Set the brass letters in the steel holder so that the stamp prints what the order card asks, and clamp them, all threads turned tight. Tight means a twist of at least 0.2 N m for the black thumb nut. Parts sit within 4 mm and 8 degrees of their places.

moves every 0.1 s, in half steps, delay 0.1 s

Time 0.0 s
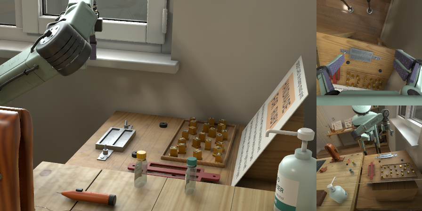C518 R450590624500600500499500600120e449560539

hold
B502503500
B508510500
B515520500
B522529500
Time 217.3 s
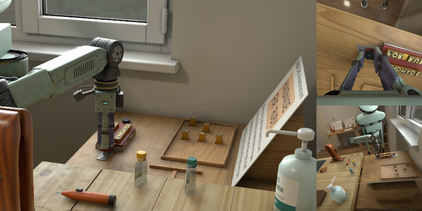C518 R468633585500600500495500600024e416586512

R500500500500508500500
R500500500500548500500e486470504
R500500500500590500500
R500500500500616500500
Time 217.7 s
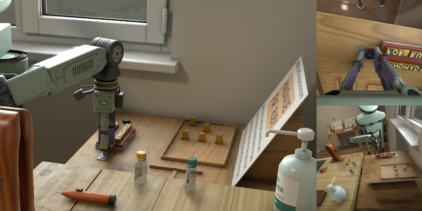C518 R468633585500600500516500599024e415584513

R500500500500620500500
R500500500500620500500e487468509
R500500500500620500500e497492502
R500500500500618500500e498496501
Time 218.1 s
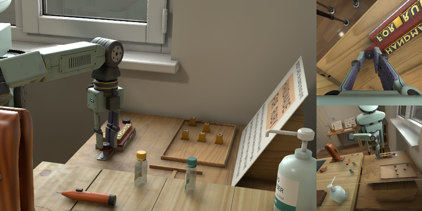C518 R468633585500600500585500553024e411574515

R501500502500620500500e503500501
R501500502500620500500e503506498
R501500502500618500500e498496501
R500500500500618500500e500500500
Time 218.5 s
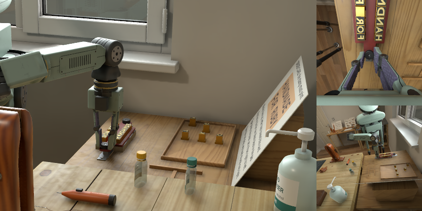C518 R468633585500600500596500471024e411574515

R500500500500620500500e502504499
R500500500500620500500e502502499
R501500502500620500500e502502499
R501500502500622500500e500498500
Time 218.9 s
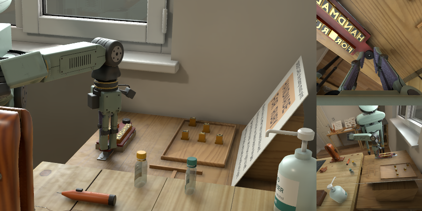C518 R468633585500600500543500410024e411574515

R500500500500624500500e498494501
R500500500500624500500e500498500
R498500501500624500500e498496501
R500500500500624500500e497494502
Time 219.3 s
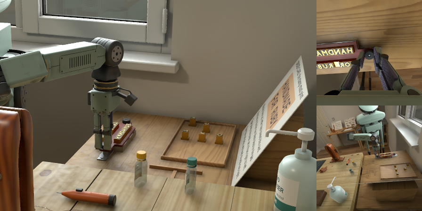C518 R468633585500600500460500408025e411574515

R500500500500618500500e502504499
R500500500500594500500e502504499
R501500502501572502500
R500500500500548500500
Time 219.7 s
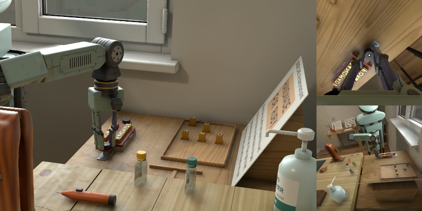C518 R468633585500600500409500459025e411574515

R500500500500532500500e499502498
R500500500500520500500e506520491
R500500500500514500500e509524492
R501500502500510500500
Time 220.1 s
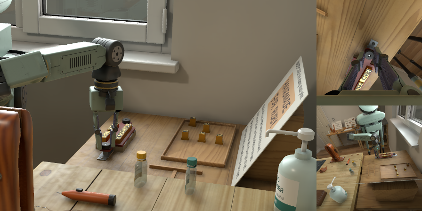C518 R468633585500600500402500478024e411574515

hold
hold
R501500502502502499510
R501500502502502499508
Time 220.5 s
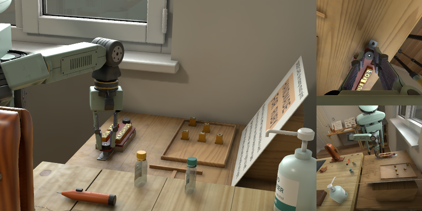C518 R468633585500600500402500480024e412575515

hold
hold
R499498498
R499492498
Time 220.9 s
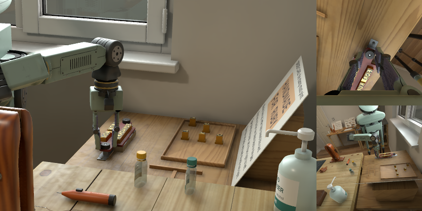C518 R469633585501600500402501481032e412576515

R500484500
R500478500
R501474502500496500500
R503476508500480500500
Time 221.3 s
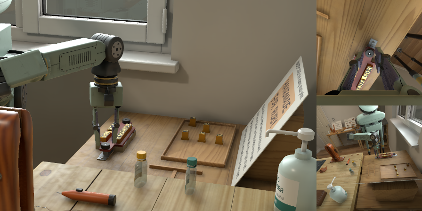C518 R468629585501600500402501481032e411574515

R504484517500460500500
R505490526500434500500
R507494533498416501500e566536503
R509496537500406500500e571540507
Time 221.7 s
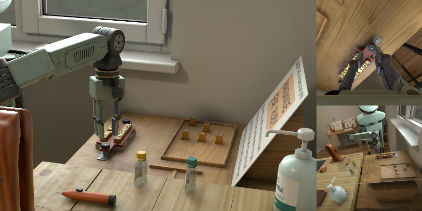C518 R469626589500600500414500448032e416576515

R509498537500402500500e564532511
R508498538500400500500e546502516
R508496538500402500500e547502518
R508496538500404500500e541492519
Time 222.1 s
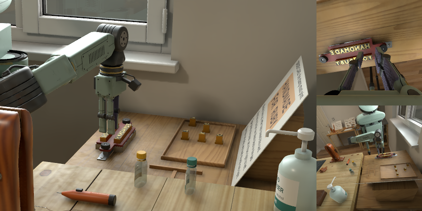C518 R471625597500600500468500405032e429581518

R508498538500404500500e543498520
R508500538500402500500e545504521
R508500538500402500500e540498522
R508500535500404500500e541504524
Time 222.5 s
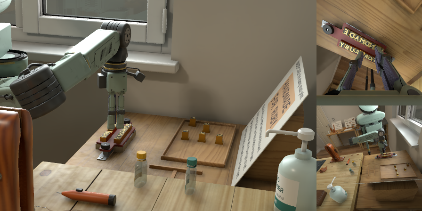C518 R473625605500600500536500407032e438581522

R508498538500402500500e536492522
R509500537502402499500e538502526
R509500537502402499500e541508526
R508502538500402500500e538502526
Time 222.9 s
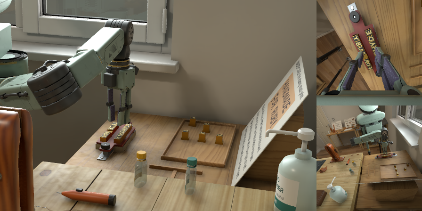C518 R474625612500600500587500451032e446580527

R508500538500402500500e538502530
R508500538500402500500e530490528
R508502538500402500500e534498531
R509502537500400500500e539512532
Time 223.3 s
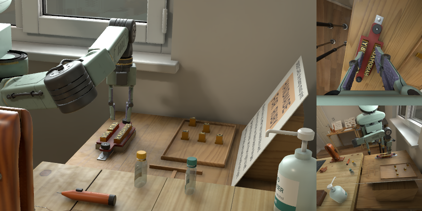C518 R476625620500600500598500519032e454581533

R508504538500400500500e534506531
R509504537500400500500e532504532
R508502538500404500500e528494532
R508504538502402499500e525496532
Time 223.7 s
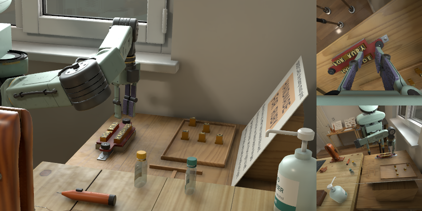C518 R478625628500600500562500579032e461581540

R508506535502408499500
R507508529500422500500e526514526
R504512521500444500500e511494517
R503518512500470500500e500488504
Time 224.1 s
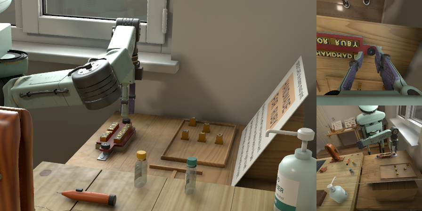C518 R479627635500600500506500600032e467582546

R500522504500490500500e499498498
R500522500
R500516500
R500512500
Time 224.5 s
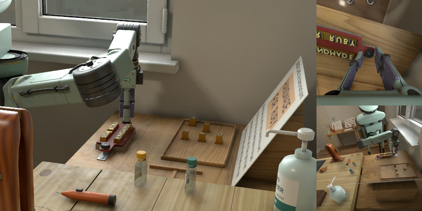C518 R479631636500600500497500600032e467581547

R500508500
hold
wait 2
R500500500500500500483
hold
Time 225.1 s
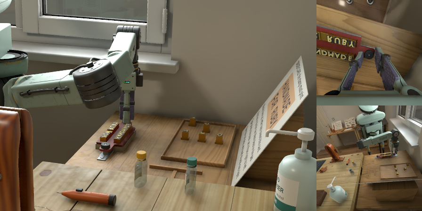C518 R479632636500600500498500600032e467582547

hold
hold
R500500500
hold
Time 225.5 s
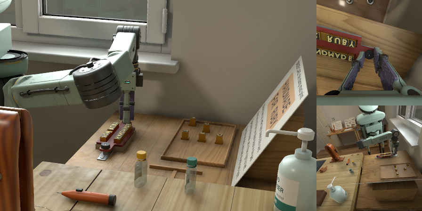C518 R479632636500600500498500600024e467582547

hold
hold
R500500500502524499500
R500500500502568499500
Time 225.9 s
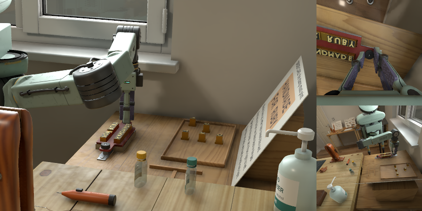C518 R479632636500600500498500600024e467582547

R500500500500602500500
R500500500500612500500
R498500501500616500500e491480496
R498500501500616500500e496490500
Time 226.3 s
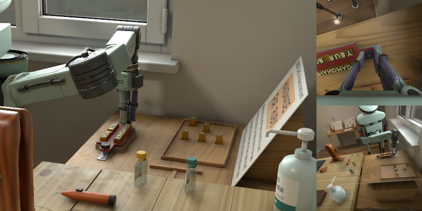C518 R479632636500600500555500584024e464575547

R500500500500614500500e502504499
R501500502500614500500e498496497
R501500502500614500500e502504499
R501500502500614500500e498494501
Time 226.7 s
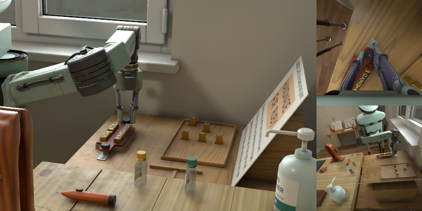C518 R479632636500600500599500517024e464575547

R501500502500616500500e502502499
R501500502500618500500e497492499
R500500500500616500500e500502500
R500500500499618498500e502504499
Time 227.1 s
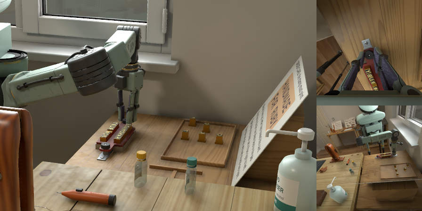C518 R479632636500600500580500440025e464574547

R499500498499620498500e503506501
R501500502500620500500e500500500
R501500502501618502500e498496501
R500500500500618500500e498496501
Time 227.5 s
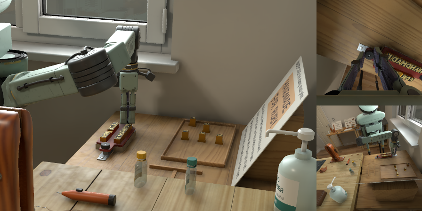C518 R479632636500600500511500401025e464575547

R500500500500602500500e503506501
R500500500500582500500
R500500500500558500500
R500500500500538500500
